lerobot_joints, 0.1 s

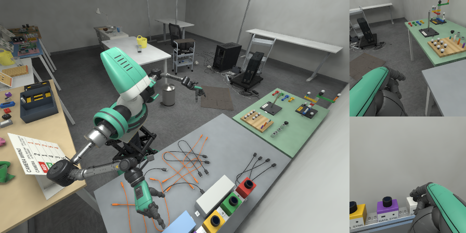R joints -35 79 61 125 37 -69 100, 523 -466 1093, 68 7 -73, 42 -85 31, 72, tips 15 -13 123, 15 106 124, 6 44 74, -10 40 66, -22 39 60. L joints 110 111 -94 130 54 -68 98, 442 470 992, 45 -21 -87, -44 -90 -1, 72, tips 15 12 123, 15 -106 124, 6 -43 75, -10 -40 66, -21 -39 60. Torso joints 213. Base. Camera 621 -616 1748, -27 69 -68, 92 39 2
{"right_j1.pos": -35.2, "right_j2.pos": 78.9, "right_j3.pos": 60.5, "right_j4.pos": 125.3, "right_j5.pos": 37.0, "right_j6.pos": -68.5, "right_j7.pos": 100.4, "right_grip.pos": 75, "right_thumb_x.pos": 15.0, "right_thumb_y.pos": -12.5, "right_thumb_z.pos": 122.9, "right_index_x.pos": 15.1, "right_index_y.pos": 105.6, "right_index_z.pos": 123.7, "right_middle_x.pos": 6.2, "right_middle_y.pos": 43.6, "right_middle_z.pos": 74.5, "right_ring_x.pos": -9.9, "right_ring_y.pos": 39.9, "right_ring_z.pos": 66.3, "right_little_x.pos": -21.5, "right_little_y.pos": 38.9, "right_little_z.pos": 60.0, "left_j1.pos": 109.9, "left_j2.pos": 111.0, "left_j3.pos": -93.8, "left_j4.pos": 130.4, "left_j5.pos": 54.2, "left_j6.pos": -68.2, "left_j7.pos": 98.5, "left_grip.pos": 75, "left_thumb_x.pos": 15.5, "left_thumb_y.pos": 12.2, "left_thumb_z.pos": 123.0, "left_index_x.pos": 15.1, "left_index_y.pos": -105.7, "left_index_z.pos": 123.7, "left_middle_x.pos": 5.7, "left_middle_y.pos": -43.1, "left_middle_z.pos": 74.9, "left_ring_x.pos": -9.9, "left_ring_y.pos": -39.8, "left_ring_z.pos": 65.6, "left_little_x.pos": -21.3, "left_little_y.pos": -38.8, "left_little_z.pos": 59.8, "t1.pos": 213.3, "forward.pos": 0.0, "left.pos": 0.0, "turn_left.pos": 0.0}

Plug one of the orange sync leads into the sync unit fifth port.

{"right_j1.pos": -37.6, "right_j2.pos": 76.5, "right_j3.pos": 55.3, "right_j4.pos": 126.7, "right_j5.pos": 23.3, "right_j6.pos": -56.2, "right_j7.pos": 105.0, "right_grip.pos": 75, "right_thumb_x.pos": 15.3, "right_thumb_y.pos": -12.0, "right_thumb_z.pos": 123.5, "right_index_x.pos": 14.9, "right_index_y.pos": 106.1, "right_index_z.pos": 123.5, "right_middle_x.pos": 6.0, "right_middle_y.pos": 43.5, "right_middle_z.pos": 74.9, "right_ring_x.pos": -9.9, "right_ring_y.pos": 39.9, "right_ring_z.pos": 66.4, "right_little_x.pos": -21.1, "right_little_y.pos": 38.2, "right_little_z.pos": 59.5, "left_j1.pos": 109.9, "left_j2.pos": 111.1, "left_j3.pos": -93.8, "left_j4.pos": 130.4, "left_j5.pos": 54.2, "left_j6.pos": -68.2, "left_j7.pos": 98.5, "left_grip.pos": 74, "left_thumb_x.pos": 15.4, "left_thumb_y.pos": 12.3, "left_thumb_z.pos": 123.0, "left_index_x.pos": 14.8, "left_index_y.pos": -105.4, "left_index_z.pos": 123.5, "left_middle_x.pos": 5.8, "left_middle_y.pos": -43.3, "left_middle_z.pos": 75.3, "left_ring_x.pos": -9.9, "left_ring_y.pos": -39.8, "left_ring_z.pos": 66.4, "left_little_x.pos": -21.1, "left_little_y.pos": -38.7, "left_little_z.pos": 60.3, "t1.pos": 213.3, "forward.pos": 0.1, "left.pos": -0.1, "turn_left.pos": 0.0}
